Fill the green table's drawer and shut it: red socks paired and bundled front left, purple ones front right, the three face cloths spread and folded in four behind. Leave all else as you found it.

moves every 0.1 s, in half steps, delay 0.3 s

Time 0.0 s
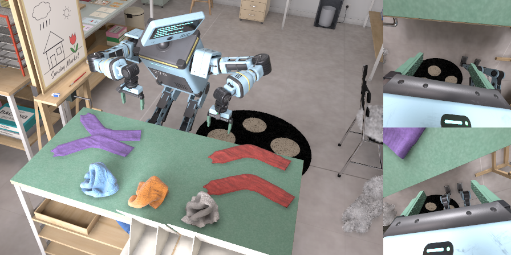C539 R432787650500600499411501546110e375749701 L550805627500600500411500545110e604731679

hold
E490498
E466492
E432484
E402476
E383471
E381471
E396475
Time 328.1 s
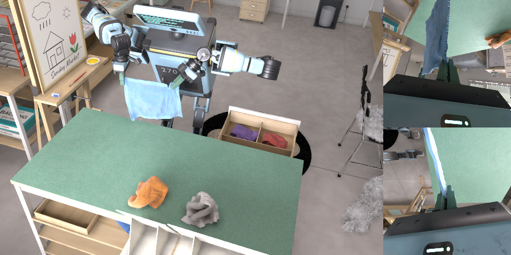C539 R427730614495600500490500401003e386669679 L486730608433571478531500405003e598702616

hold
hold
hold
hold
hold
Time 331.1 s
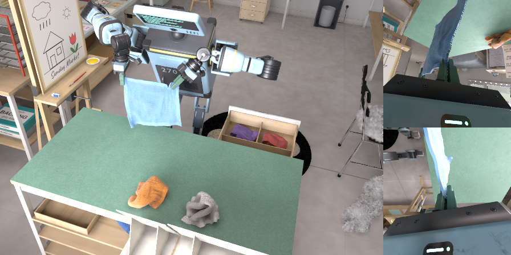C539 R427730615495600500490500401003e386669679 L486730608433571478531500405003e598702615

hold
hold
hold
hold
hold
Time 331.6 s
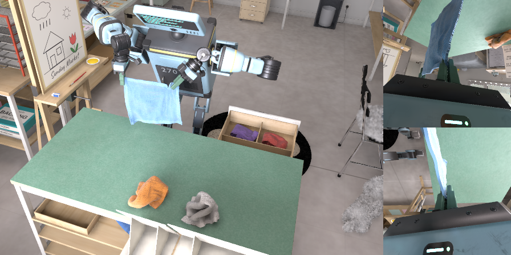C539 R427730615495600500490500401003e386669679 L486730608433571478531500405003e598702615

hold
hold
hold
hold
hold
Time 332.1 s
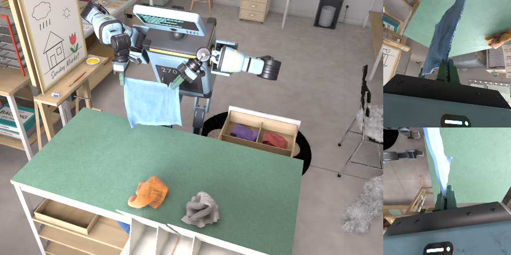C539 R427730615495600500490500401003e386669679 L486730608433571478531500405003e598702615

hold
hold
hold
hold
hold
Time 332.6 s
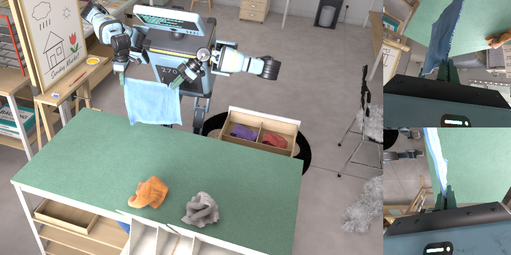C539 R427730615495600500490500401003e386669679 L486730608433571478531500405003e598702615

R499510498499500498500 L501512498
R500522494501500496500e484522488 L500528492
R500536485500498494500e477538478 L498542486
R500544477498498492500e476546474 L496550480501500502500
R498546471496500495500e480546473 L498552473501498502500
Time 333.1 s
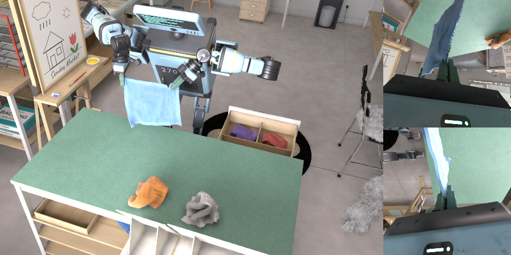C539 R428731614496600500490499401003e386669678 L486732608433571478531500405003e598703615

R497544468496500499500e485544471 L499546467
R497544461494500500500e493542469 L497544461500496500500
R496544457492500500500e500534471 L495542456
R495542454492500500500 L495542454500496500500
R495540454494500502500 L495540454
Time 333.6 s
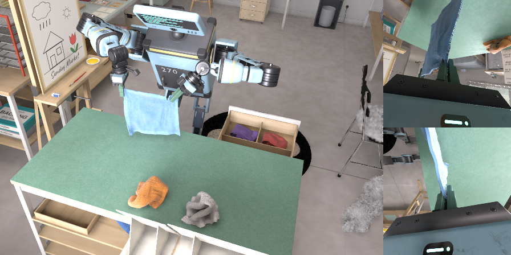C539 R427743607500600498490498401003e380681671 L485745601433570477533500405003e599710614

R495544454494500502500 L495542454500496500500
R495544456492500500500 L495540456500496500500
R494544458490500501500 L494540458500496500500
R494542458490500501500 L496542457500496500500
R496542457490500501500 L496542457500496500500
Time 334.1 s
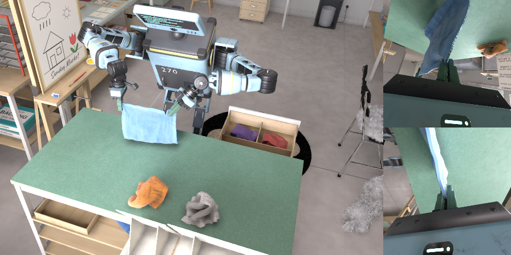C539 R426754596499600492490492401003e382689663 L484756589434571475536500407003e596716611

R496542457490498501500 L496542457500494500500
R494542458490498501500 L496542457500494500500
R494542458490500501500 L496542457500496500500e485512492
R496542457490500503500 L494542458500496500500
R495542456490500503500 L495540456500494500500
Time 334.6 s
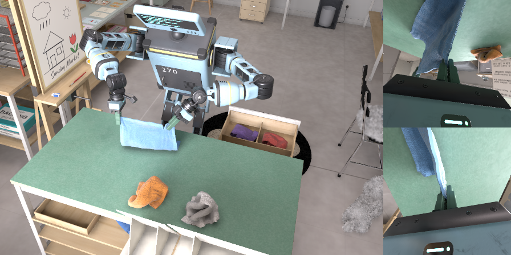C539 R425766584499599484490484402003e385696657 L483768577435571472540500408003e593722609

R495542454490500501500 L495542456500494500500
R495542456490500501500 L495542456500494500500
R495540456490500501500 L493540456500494500500
R495540456490500501500e521528479 L495540456498494501500
R495540454488500501500e524528481 L495540454500494500500e489510497
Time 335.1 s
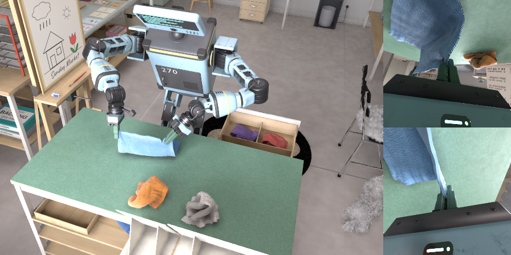C539 R424779570497597475491475404003e389704651 L482781564437571469544500410003e588727606

R494540452488500501500 L497540453500494500500e472518491
R494538452490500501500 L494536452500494500500e471522492
R494536452488500501500 L494536452500494500500e469520492
R494534452488500501500 L494534452500494500500
R494530452488500501500 L495532454500492500500
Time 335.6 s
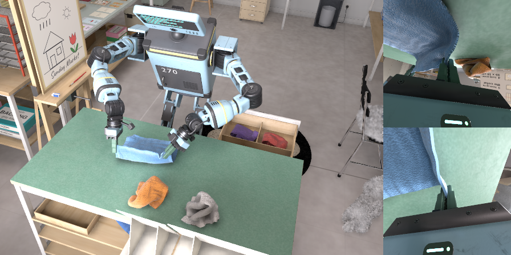C539 R422791558497594466491466406003e395713645 L481792551439571466549500413003e581732604

R497520461490500501500 L496522464
R499512475 L494514479e475486493
R499508484496500501500 L494510487e468446489
R497506490 L500504487500498500500e472446491
R499502496 L504500493
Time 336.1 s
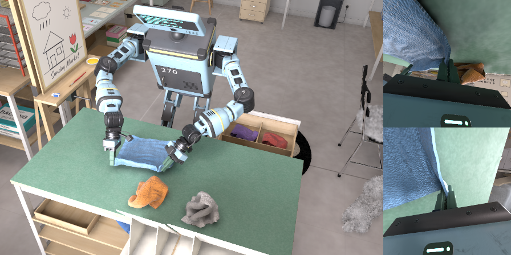C539 R421798546496591458492457410003e402724641 L479800540440571463553500415003e573738602

hold
L502498499500498500500
hold
hold
hold
